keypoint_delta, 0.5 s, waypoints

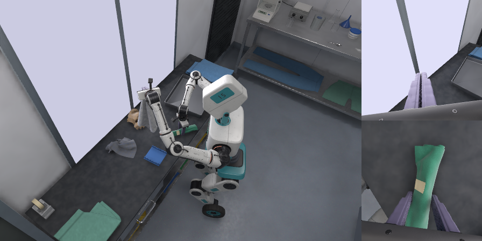R 95 1627 1194, 0 100 0, -40 0 92, 48. L -167 1133 1152, -29 53 80, 94 -1 35, 3. Base. Camera 1639, 4 78 62, 100 -6 0

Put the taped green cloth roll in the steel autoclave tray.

R500500500484500536516501463 L500500500496500498504500501 B500500500
